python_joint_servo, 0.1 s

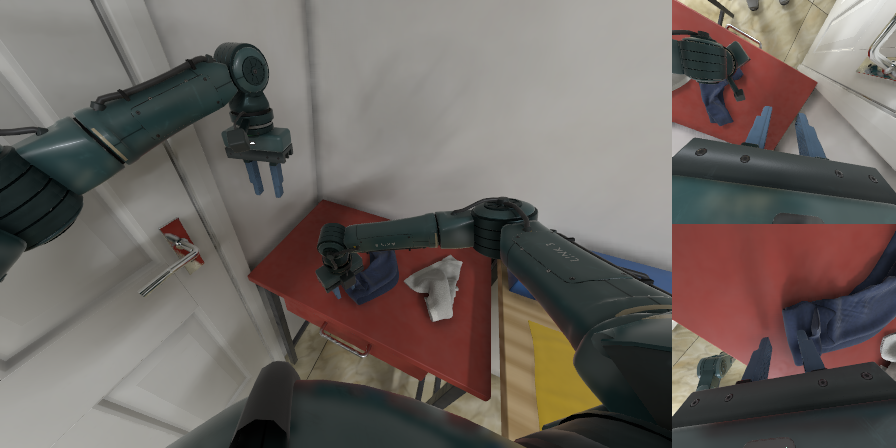R joints 73 26 -100 90 -112 80 49, 458 -121 830, 5 -15 -99, 34 -93 16, 36. L joints 96 8 -77 63 89 -105 30, 539 28 1124, 0 0 -100, 43 90 0, 34. Torso joints 442. Base. Camera 112 -19 1379, 74 -17 -65, -22 -98 0
right.servo_j([1.272, 0.450, -1.748, 1.570, -1.955, 1.400, 0.863])
right.gripper.move(0.036)
left.servo_j([1.674, 0.143, -1.338, 1.094, 1.552, -1.840, 0.521])
left.gripper.move(0.034)
torso.move(0.442)
base.move(0.000, 0.000, 0.000)

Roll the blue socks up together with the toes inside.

right.servo_j([1.266, 0.479, -1.751, 1.568, -1.961, 1.381, 0.837])
